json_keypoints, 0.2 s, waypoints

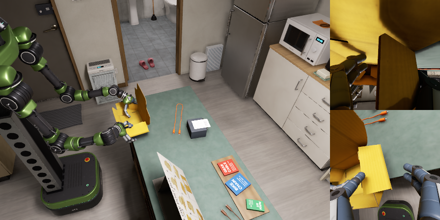R 609 -253 946, 58 26 -77, -5 -93 -36, 85, tips 0 -54 145, 12 49 147, -12 49 146. L 655 5 865, 23 -74 -63, 96 29 0, 81, tips 0 50 145, 12 -48 145, -12 -47 147. Base. Camera 597 -1239 2064, 17 70 -69, 97 -25 -2
{"right": {"points": [539.0, -284.9, 1038.4, 611.6, -204.0, 965.1, 606.8, -302.4, 927.6], "thumb": [0.0, -53.7, 145.0], "index": [11.5, 48.6, 146.9], "middle": [-11.5, 49.1, 146.4]}, "left": {"points": [627.3, 94.5, 940.5, 702.8, 19.9, 865.3, 606.6, -9.3, 864.9], "thumb": [0.0, 50.0, 144.9], "index": [11.5, -48.3, 145.3], "middle": [-11.5, -46.9, 146.8]}, "base": [0.0, 0.0, 0.000]}

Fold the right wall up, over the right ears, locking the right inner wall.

{"right": {"points": [521.5, -301.3, 1023.5, 606.3, -219.9, 966.4, 585.6, -303.6, 909.7], "thumb": [0.0, -50.7, 145.6], "index": [11.5, 49.0, 146.9], "middle": [-11.5, 48.8, 146.4]}, "left": {"points": [622.8, 93.7, 926.4, 698.0, 20.2, 850.7, 604.3, -7.0, 847.0], "thumb": [0.0, 48.2, 145.2], "index": [11.5, -44.6, 146.5], "middle": [-11.5, -47.3, 146.8]}, "base": [-0.1, 0.0, 0.001]}
